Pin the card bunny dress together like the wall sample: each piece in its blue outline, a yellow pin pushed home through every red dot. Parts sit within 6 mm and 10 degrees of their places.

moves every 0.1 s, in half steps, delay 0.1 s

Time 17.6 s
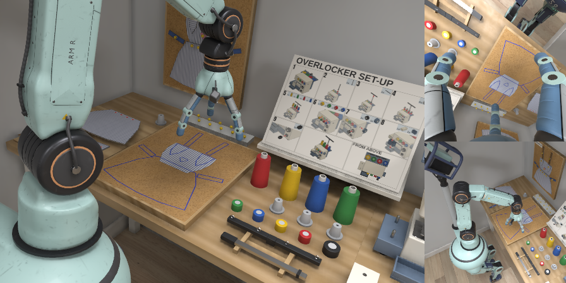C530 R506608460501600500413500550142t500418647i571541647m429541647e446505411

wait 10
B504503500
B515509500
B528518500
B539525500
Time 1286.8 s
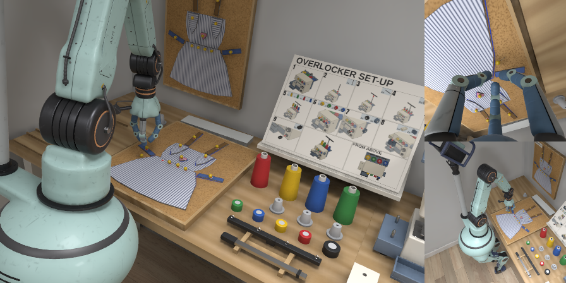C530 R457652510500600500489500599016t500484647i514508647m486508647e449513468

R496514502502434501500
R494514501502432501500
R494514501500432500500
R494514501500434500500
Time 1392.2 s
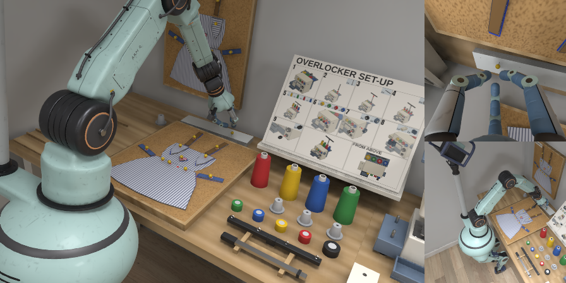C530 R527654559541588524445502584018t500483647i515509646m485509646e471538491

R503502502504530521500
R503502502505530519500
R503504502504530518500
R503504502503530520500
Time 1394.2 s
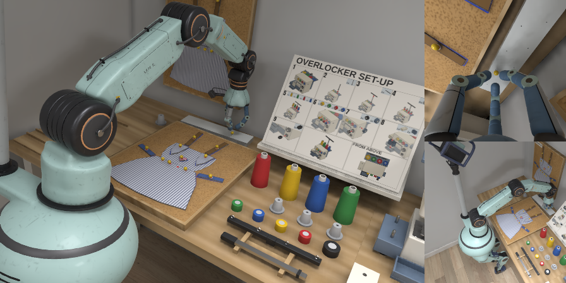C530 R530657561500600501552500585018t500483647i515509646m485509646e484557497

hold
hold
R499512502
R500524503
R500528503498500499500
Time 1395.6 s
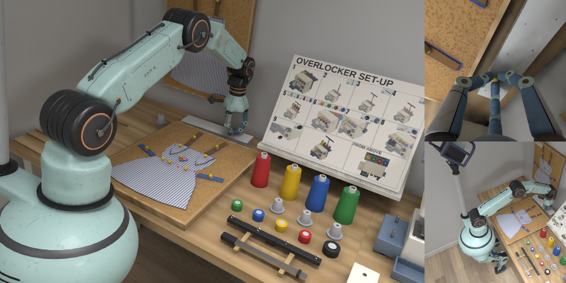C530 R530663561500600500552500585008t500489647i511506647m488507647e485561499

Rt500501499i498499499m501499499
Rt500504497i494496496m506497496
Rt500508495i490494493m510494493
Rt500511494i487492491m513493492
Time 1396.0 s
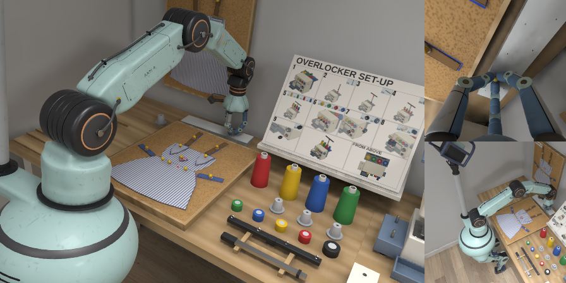C530 R530663561500600500552500585006t500490647i509505647m489506646e485561499

hold
Ri488494493
Rt500502499i494498497m506498497
Ri496498498m504498498
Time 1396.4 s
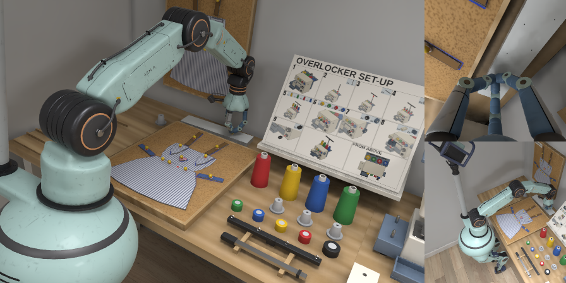C530 R530662561500600500552500585000t500495644i506504645m492505645e484560499

hold
hold
R500500500
hold
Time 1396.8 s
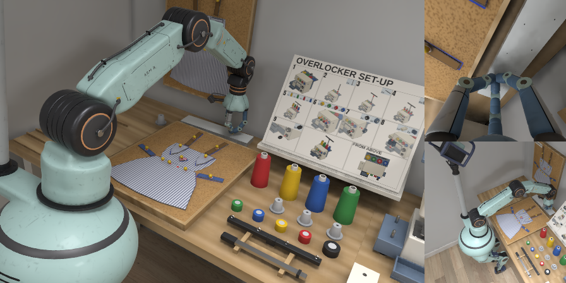C530 R530662561500600500552500585000t500494645i507504645m492505645e484560499

hold
hold
R500500500
hold
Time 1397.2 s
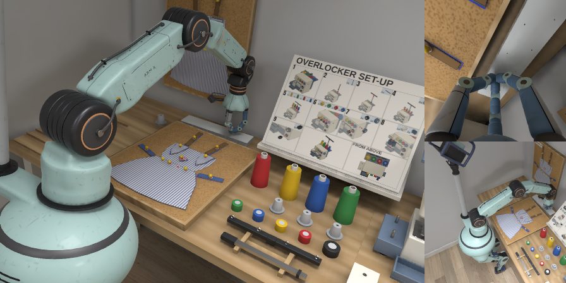C530 R530662561500600500552500585000t500494645i507504645m492505645e484560499

hold
hold
Rt500499500i498498499m501499500
Rt500497501i501500501m498501501
Rt500491501i507503501m493504501
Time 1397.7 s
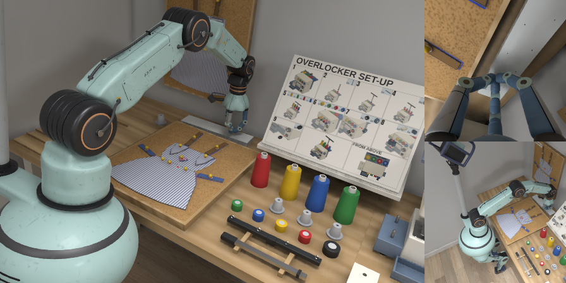C530 R530662561500600500552500585001t500492645i507504645m492504645e484560499

Rm495503501
Rt500494501
Ri503502501
hold
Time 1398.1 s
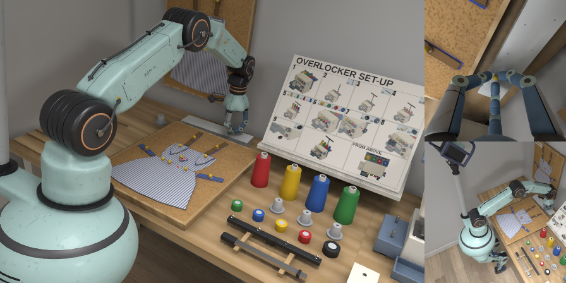C530 R530662561500600500552500585016t500484647i514508647m486508647e484560499

hold
Rm499501501
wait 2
R500508500
R501516498
R501514498
hold
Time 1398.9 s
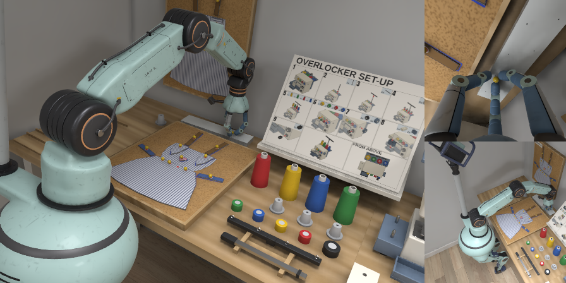C530 R530665561500600500552500585016t500484647i514508647m486508647e485561499

hold
hold
R497496500
R497492500502500501500
R499492502
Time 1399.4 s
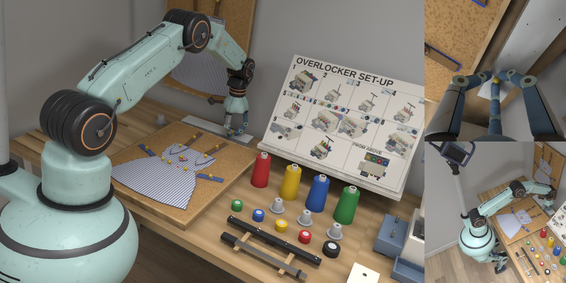C530 R530664561500600500552500585016t500484647i514508647m486508647e485561499

hold
R500500500
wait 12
R500502500
hold
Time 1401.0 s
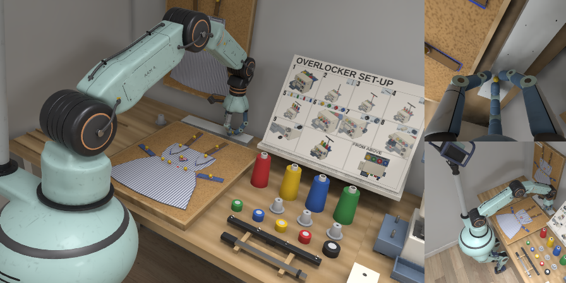C530 R530663561500600501552500585016t500484647i514508647m486508647e485560499

hold
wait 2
Rt500505500i495497500m505497500
hold
Rt500505500
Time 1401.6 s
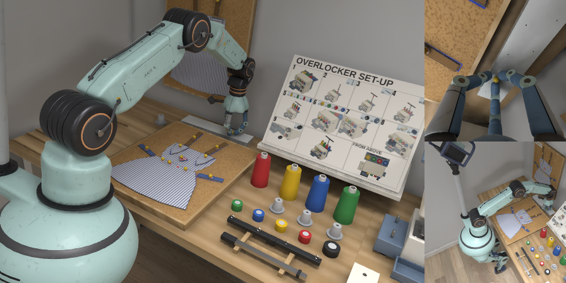C530 R530664561500600501552500585010t500487647i511506647m488507647e485561499

Rt500505500i499500499m501499499
Rt500505500
Rt500502498i495498497m506497497
Rt500504497i489494495m511494495
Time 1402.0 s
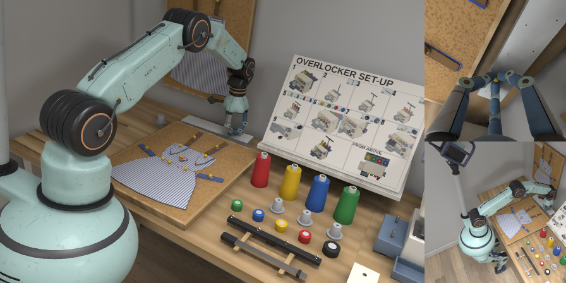C530 R530664561500600501552500585007t500491647i511507647m489506647e485560499

Rt500507495i485491492m515492492
Rt500509495m515493492
Ri487494493
hold
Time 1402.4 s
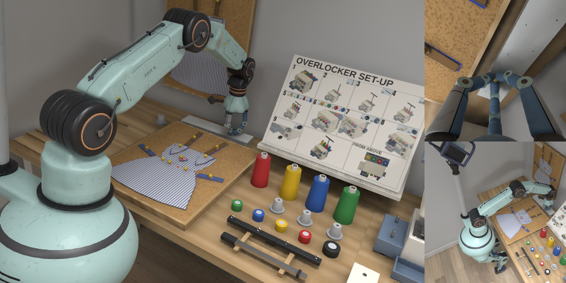C530 R530664561500600501552500585005t500491646i510504646m490505647e485561499

hold
R500498500
R500494500
R500486500
R500480500
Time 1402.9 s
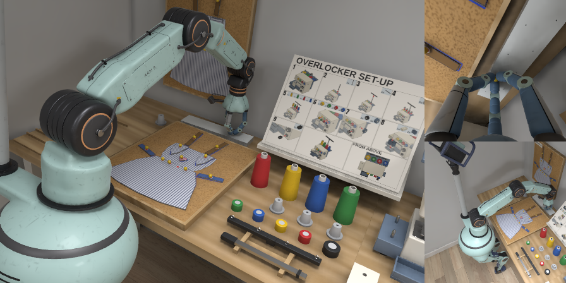C530 R530663561500600501552500585005t500491646i510505646m490505647e484560498

R500476500
R500476500
R500482500
R500490500
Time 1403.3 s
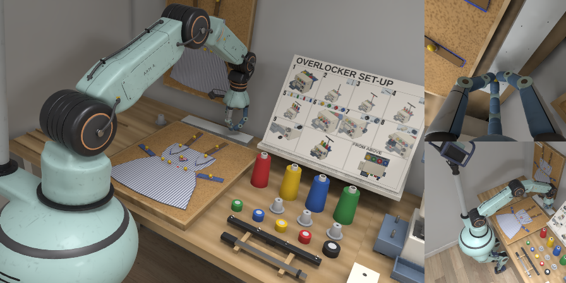C530 R530658561500600501552500585005t500491646i510505646m490505647e484557497

R500496500
hold
hold
R489488484
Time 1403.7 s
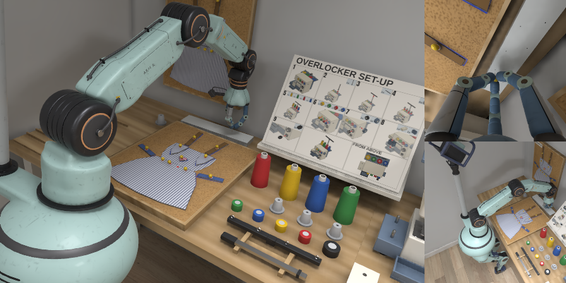C530 R530657561500600501552500585005t500491646i510505646m490505647e484557497

R476476466i486494493m515495492
R458480443
R445492427503500500500
R438498420
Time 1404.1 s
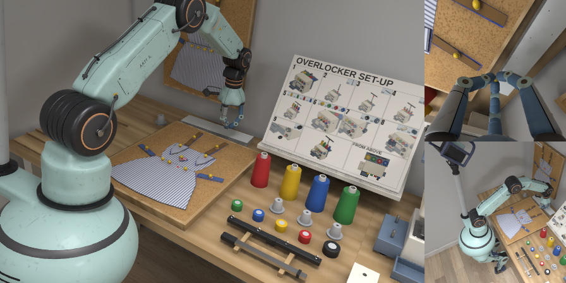C530 R522654550500600502552498586004t500491646i510505647m490505647e479543490

R436500416503500500500
R438502417503500500500
R439502415503500500500
R439502415503500500500
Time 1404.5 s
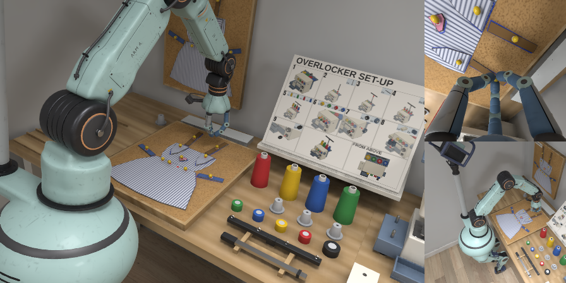C530 R508654532501600505552495585004t500491646i510505647m490505647e471528480

R438500417503502500500
R436500416
R438502417502500501500
R439502418503500500500
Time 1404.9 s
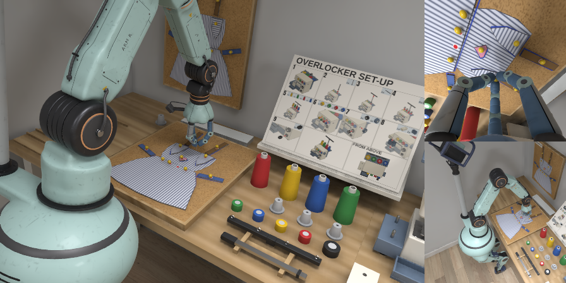C530 R495654514502600508552492585004t500491646i510505647m490505647e464519470

R443500423503500500500
R452500438t500508496i485495492m515495492
R467500457500500500500
R484500478
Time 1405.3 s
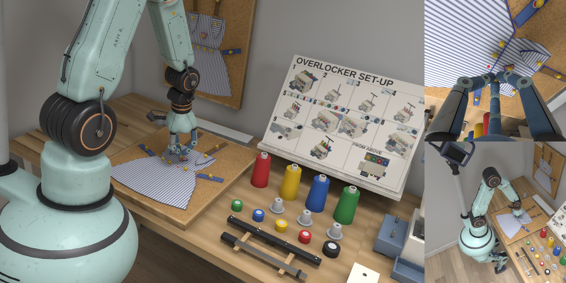C530 R484654500503599510552490585004t500491646i510505647m490505647e459514463

hold
hold
hold
hold
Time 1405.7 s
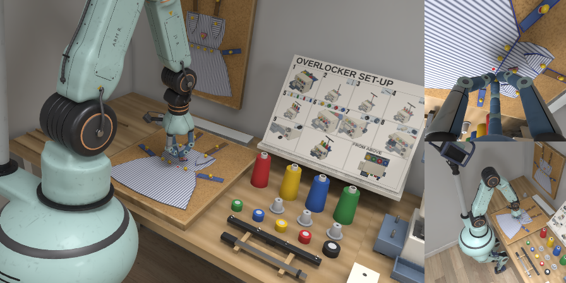C530 R484654499503600510552490585004t500492646i510505647m490505647e459513463

R501510498
R504520498500498500500
R504522498
R500516500
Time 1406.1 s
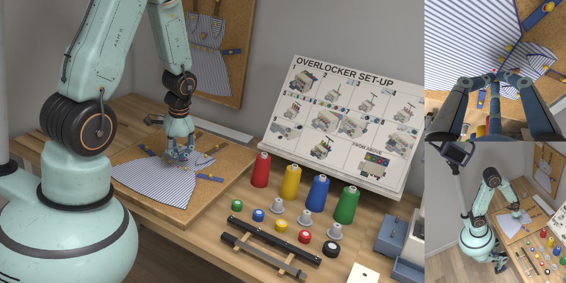C530 R485657499502600509551491585004t500492646i510505647m490505647e461515465

R498508499
hold
R500500500
hold
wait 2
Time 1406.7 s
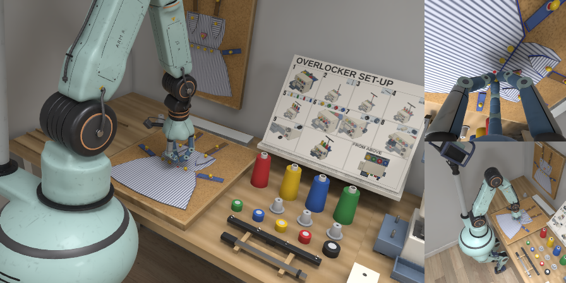C530 R484658499503600510551491585004t500492646i510505647m490505647e461516466

R500486500504500501500t500506497m516495492
R498474499
R500482497
hold
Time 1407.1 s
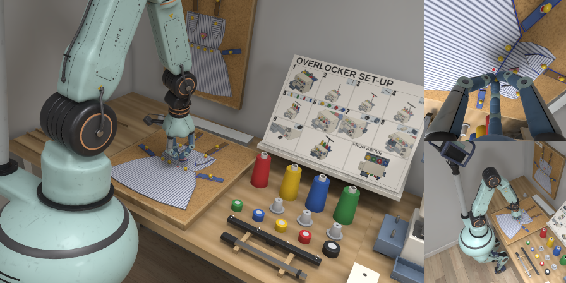C530 R484655498502599512551489585004t500491646i510505647m490506647e459514463

R502500501
hold
hold
R499534502502500501500
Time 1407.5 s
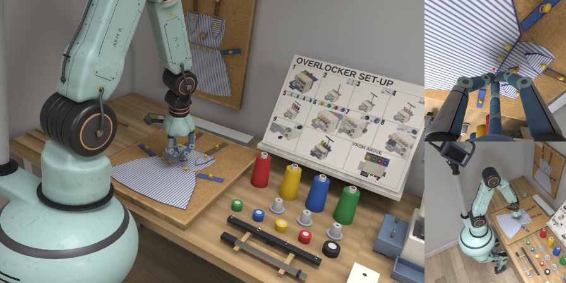C530 R484655499502599511552489585004t500491646i510505647m490506647e459514463

R499564502
R500550500
hold
hold
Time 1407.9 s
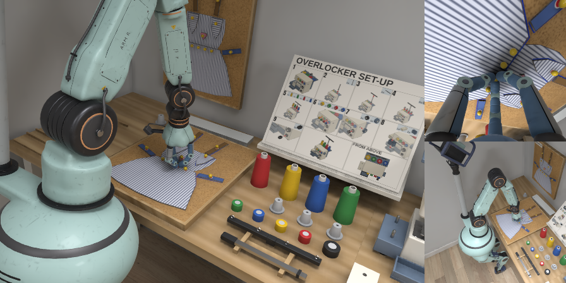C530 R484663499502599512552489585004t500492646i510505647m491505647e465519470

hold
hold
R499500502t500504498i488496494m512497494
R496496505495500504500t500501499i496499498m504499498
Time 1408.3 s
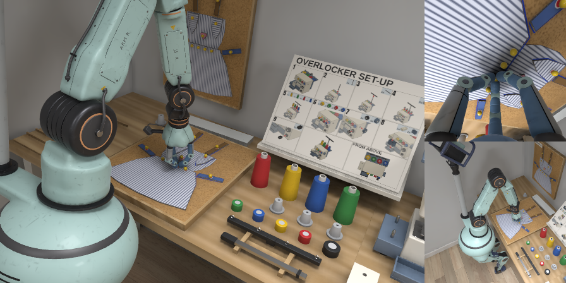C530 R484663499502599512552489585004t500492646i509505647m491506647e465519470

R499492504488500503500t500499500i501501500m499501500
R502490504483500502500t500497500i504502500m498502500
R505490504484500501500t500495500i506503500m497502499
R504494501490500500500
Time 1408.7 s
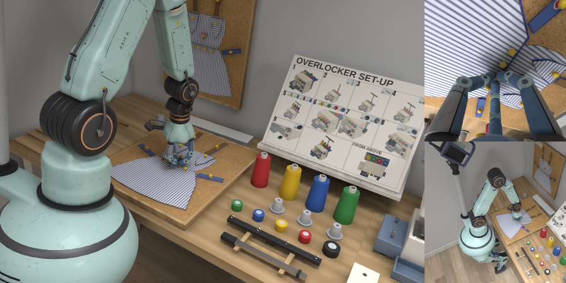C530 R484662499500600502552498586009t500489646i512507646m488507647e464519471

Rt500496500i503501500
Rt500498501
Rt500498501
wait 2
R500492500
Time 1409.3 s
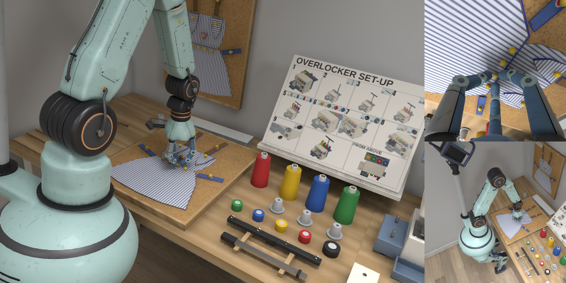C530 R485661499500600500552500586016t500484646i514508646m486508647e464519471

R500484500t500494500i505503500m495503500
R500486500t500487500i511507500m489507500
R500494500m489506500
Rt500492500
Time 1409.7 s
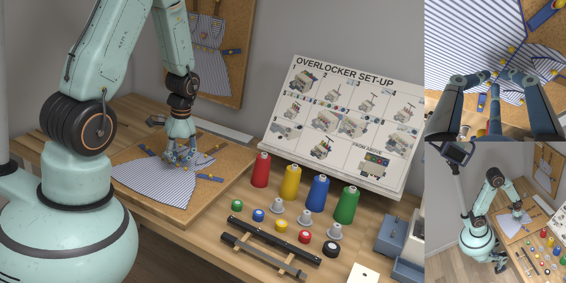C530 R485659499500600500552500586030t500476647i520511646m480512646e462517469

hold
hold
hold
R499508502t500506500i495497500m505497500
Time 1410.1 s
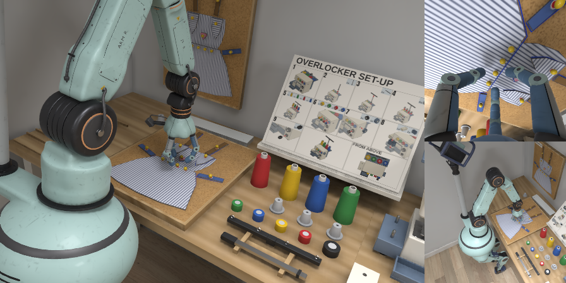C530 R485659499500600500552500586042t500471647i525514646m475514647e462517469

R498516503t500512500i490494500m510494500
R499512502t500512500i490494500m510494500
R500504500t500502499i498499499m502499499
Rt500505498i494496497m507496497
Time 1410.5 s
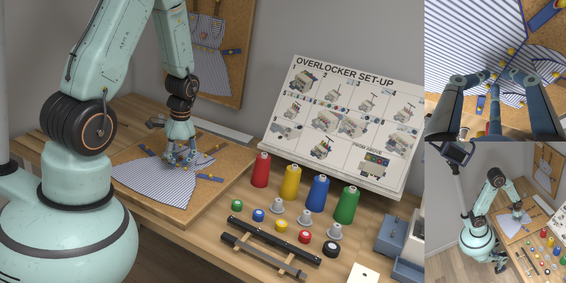C530 R484661500500600500552500586021t500482647i517509646m484509647e463519471

Rt500502499i498499499m502499499
Rt500506499i493496498m507496498
Rt500507497i491495496m509495496
Rt500499502i501501502m499501502
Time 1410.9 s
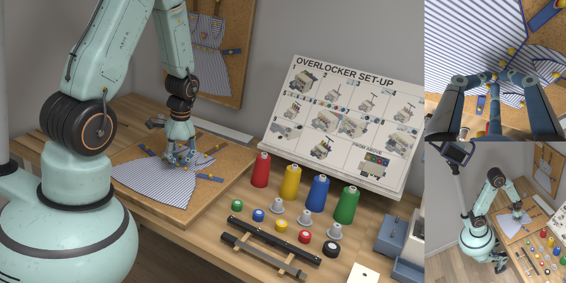C530 R484661500500600500552500586010t500487645i511506644m489506644e463519471

Rt500501502i500500503m500500503
hold
Rt500504500i498499501m503499501
Rt500505500i495498500m505497500
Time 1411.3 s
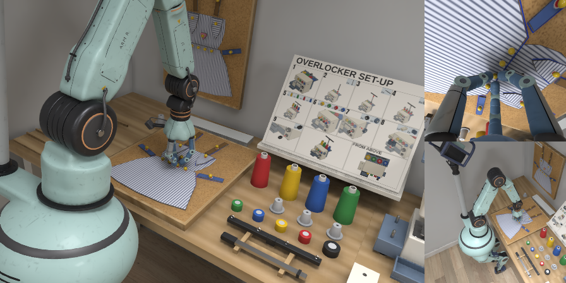C530 R484661500500600500552500586009t500488647i512507647m489506647e463519471

Rt500505500i495497500m505497500
Rt500504500i495497500m505497500
Rt500505500i495497500m505497500
Rt500503498i495497497m505497497
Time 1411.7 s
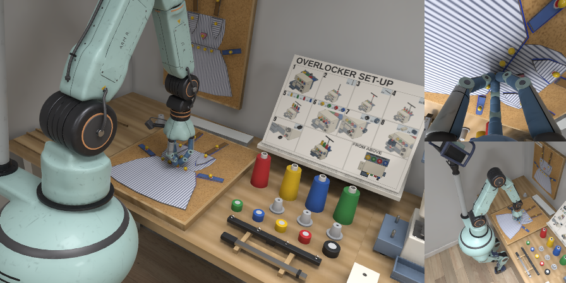C530 R484661500500600500552500586000t500492647i507504648m493504648e463519471

Rt500505498i494496497m507496496
Rt500506497i493496496m507496496
R500504500
R500510500
R500512500i493496496m508495496
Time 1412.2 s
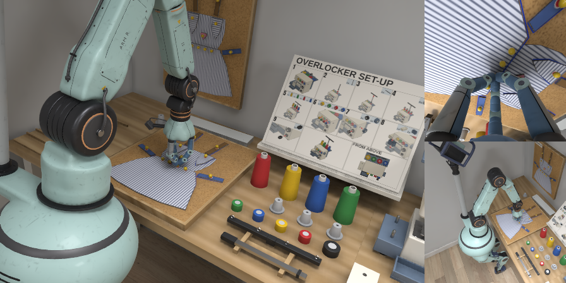C530 R484662500500600500552500586000t500493647i507504647m494504648e464519471

R500512500t500507497i491495495m510494495
R498514499
R498516499
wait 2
R499506502t500504498i495497497m506496497
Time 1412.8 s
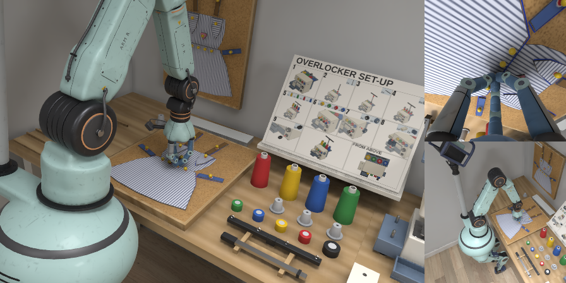C530 R484662500500600501552499586000t500494647i506504647m494504647e464519472

R500494503t500501500i499499500m501499500
R501480508502504501500t500498500i501501500m499501500
R503468515502512501500t500492499i507504499m493504499
R503474520500532500500t500490499i508505499m492505499
